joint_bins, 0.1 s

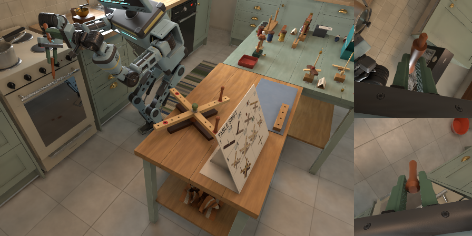R joints 116 1 -42 62 54 -103 -47, 672 -18 1025, 31 26 -91, 95 -2 32, 20. L joints 97 3 3 89 62 -72 89, 675 122 1227, 59 -80 9, 25 30 92, 13. Torso joints 327. Base. Camera 1008 1267 1661, -54 -52 -67, -71 70 3

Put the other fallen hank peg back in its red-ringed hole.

128 128 128 128 128 128 128 43 134 128 129 129 138 117 137 23 128 128 128 128
